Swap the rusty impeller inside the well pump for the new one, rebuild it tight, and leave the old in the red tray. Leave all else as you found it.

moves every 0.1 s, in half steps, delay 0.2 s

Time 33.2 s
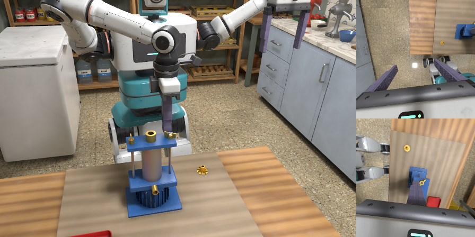C530 R495615437500600499522499402000e426531461 L589571497500600500407500464128e599535565

R523500455
R542500474e548510498
R550500498
R545500523
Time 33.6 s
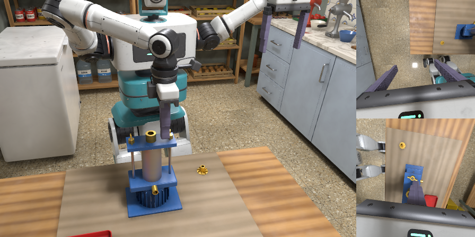C530 R496615428500600500522500402000e427534458 L589571497500600500407500464128e599535565

R528500541
R502498548
R480498548
R460498527
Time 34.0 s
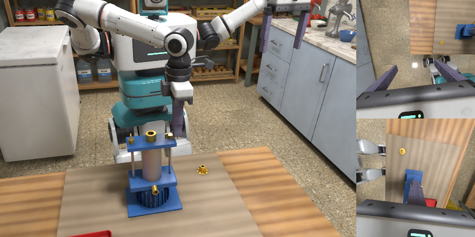C530 R504615433500600500522500402000e435534459 L589571497500600500407500464128e599535565

R451500504
R454500479
R468500461e480506495
R495500453e508510493
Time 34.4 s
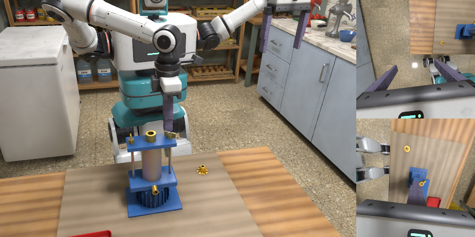C530 R495615438500600499522499402000e426531461 L589571497500600500407500464128e599535565

R517500453
R538500470
R549500491
R546500519
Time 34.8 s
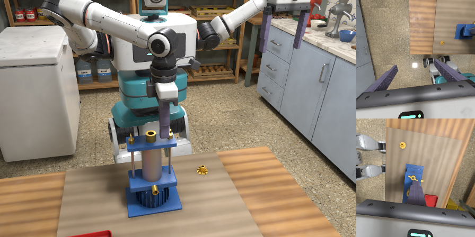C530 R495615428500600500522500402000e427533459 L589571497500600500407500464128e599535565

R535500538
R510498547
R485498548
R463500533
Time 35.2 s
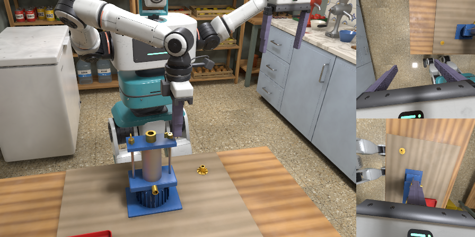C530 R504615432500600500522500402000e435534459 L589571497500600500407500464128e599535565

R452498511e454484506
R454500485e462494501
R463500466e474506494
R488500453e499516488
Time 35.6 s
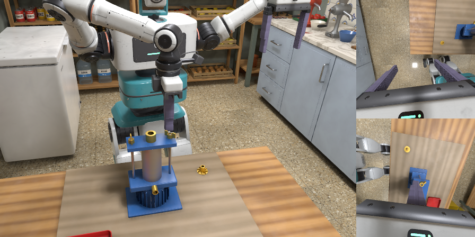C530 R496615438500600499522499402000e427530461 L589571497500600500407500464128e599535565

R512500450e524518488
R534500463
R549500487
R547500513
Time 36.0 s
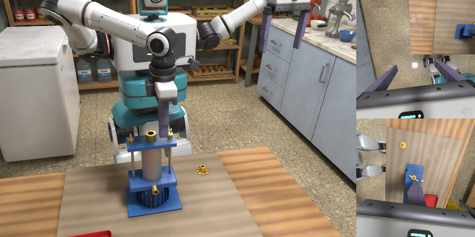C530 R495615428500600500522500402000e426533459 L589571497500600500407500464128e599535565

R539500533
R515498546
R491498549
R468500537
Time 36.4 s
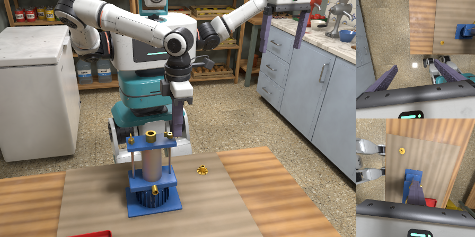C530 R504615432500600500522500402000e435534459 L589571497500600500407500464128e599535565

R453498517
R451500491e459492502
R460500469
R482500455
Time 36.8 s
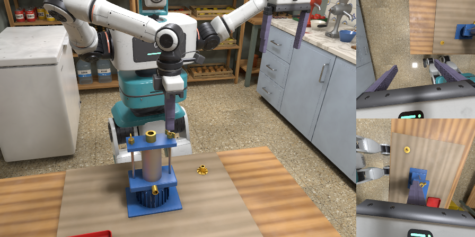C530 R497614438500600499522499402000e428531461 L589571497500600500407500464128e599535565

R505500451
R529500461
R547500481
R548500506
